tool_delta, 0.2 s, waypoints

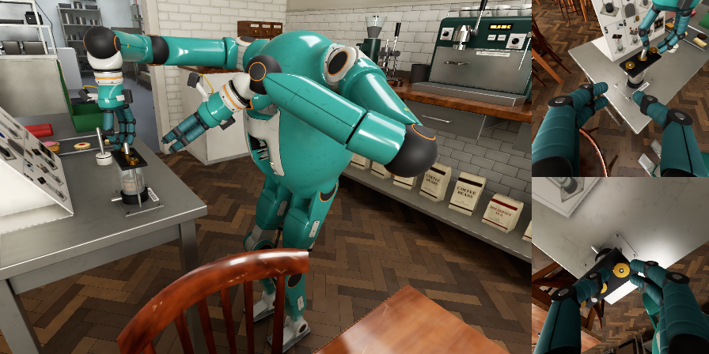R -369 265 751, 0 100 1, 5 -1 100, 26, tips 0 -22 146, 12 21 146, -12 21 146. L -188 213 629, -79 60 11, 12 -1 99, 34, tips 0 26 146, 12 -25 147, -12 -25 147. Base. Camera 1268, 1 43 90, 100 -3 0

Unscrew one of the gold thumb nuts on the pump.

R501500501500500560500t500500500i500500500m500500500 L500500500500500500499t500500500i500500500m500500500 B500500500
